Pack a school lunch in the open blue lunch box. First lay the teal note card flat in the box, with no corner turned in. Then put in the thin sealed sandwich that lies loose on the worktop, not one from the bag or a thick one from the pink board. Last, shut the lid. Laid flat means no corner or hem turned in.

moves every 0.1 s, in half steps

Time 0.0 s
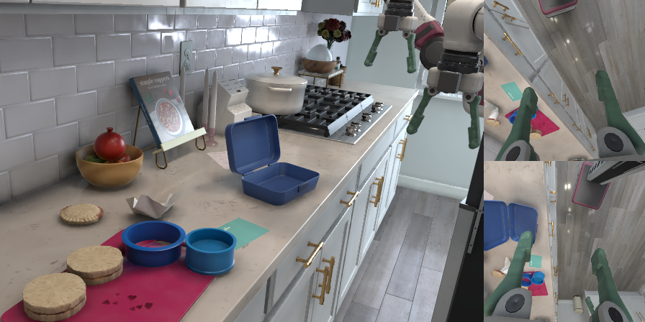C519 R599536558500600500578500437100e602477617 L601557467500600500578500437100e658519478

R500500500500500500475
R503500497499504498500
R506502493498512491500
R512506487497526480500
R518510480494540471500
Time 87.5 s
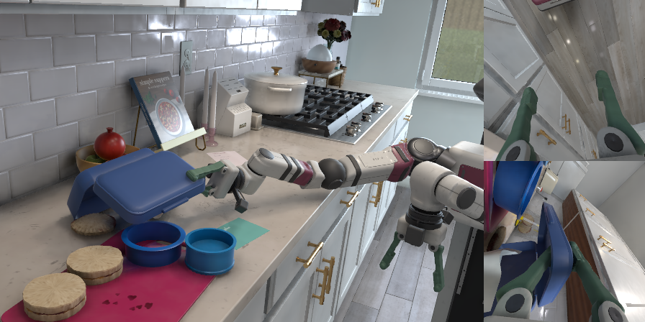C519 R480596492437477426539408495004e571611559 L601632467500600500578500437100e658595478

R503504490
R503504490499500502500
R504502493e500488494
R504502495e499490498
Re500494500
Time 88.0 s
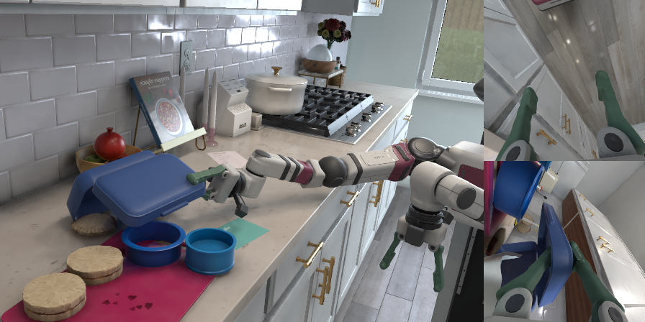C519 R480597490436476427540408495004e572609558 L601632467500600500578500437100e658595478

R502498501498498499500
hold
hold
hold
hold
R502498499503496497500e501510502
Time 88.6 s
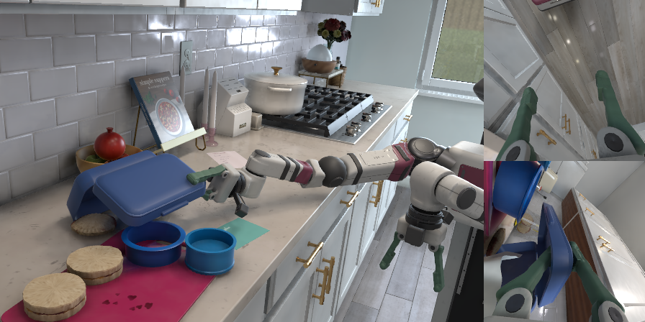C519 R480597490436476427540408496004e572609558 L601632467500600500578500437100e658595478

R504492499e503524505
R506490500501496496500
R507492496
R507498492499498502500
R507504490
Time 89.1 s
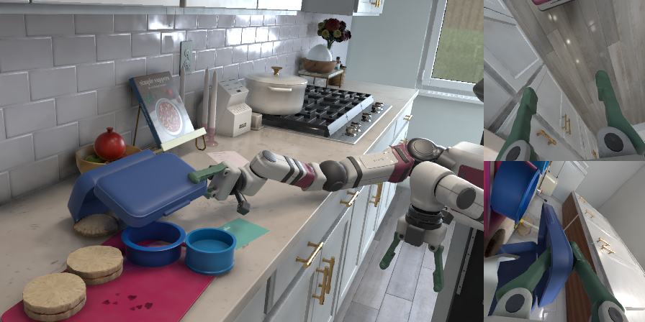C519 R481597489437477425539408495004e572612558 L601632467500600500578500437100e658595478

R506506493499496502500
R507506498499494504500e496488507
R507502506499492504500e495494515
R506500514499492502500e494500521
R506500516500492500500
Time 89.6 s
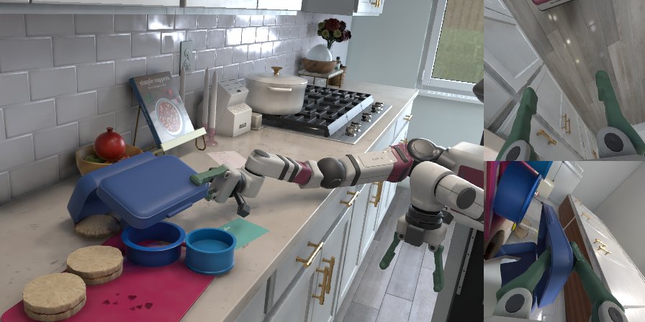C519 R482598491442476422541409498004e571610560 L601632466500600500578500437100e658595478

R506500516500492500500
R506500516501492502500
R506502516501492502500
R506502516501494502500
R506500516501494502500
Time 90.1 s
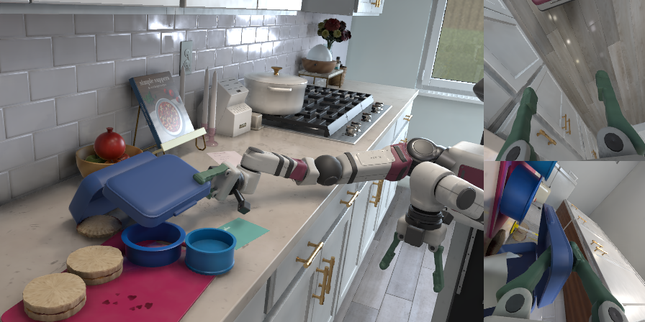C519 R484599495447475419542409501004e570610564 L601633467500600500578500437100e658595478

R506498516499494502500
R506498516499494502500
R508500515501494502500
R508500515501494502500
R508500517501494502500
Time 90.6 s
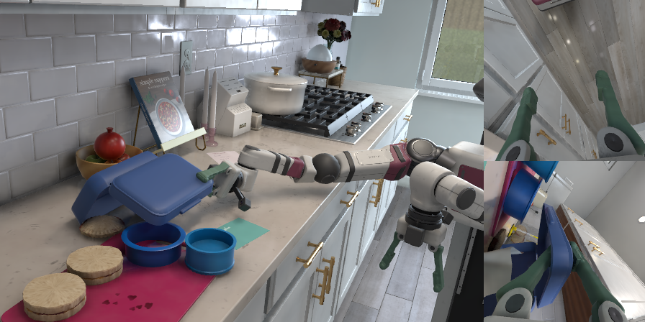C519 R485599499453475415543410504004e569610568 L601633467500600500578500437100e658595478

R508498517501494502500
R506498516499494502500
R506498516500496500500
R506498516502496501500
R506498516501496502500
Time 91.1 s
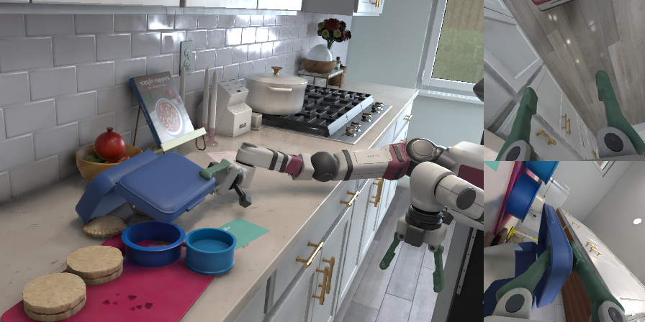C519 R487599504458475413543410506004e569610572 L601633467500600500578500437100e658595478

R503498518499496502500
R503498518500496500500
R504498516500496500500
R506500516
R505498518500498500500
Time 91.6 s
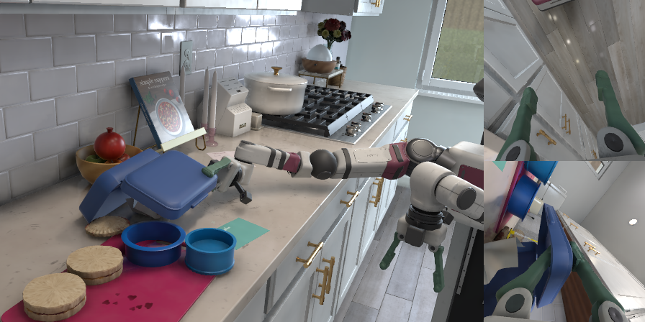C519 R488600508462474411543410508004e568610575 L601633466500600500578500437100e658595478

R505498518502496501500
R504498516502496501500
R505498512499498502500
hold
R501498502
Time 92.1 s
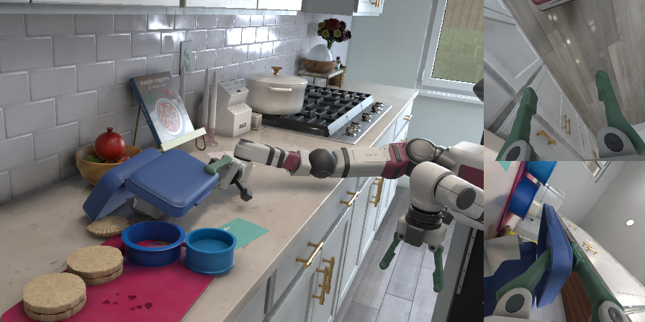C519 R489599511465474410543410509004e568610578 L601633467500600500578500437100e658595478

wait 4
R501496502
hold
hold
hold
R500498492
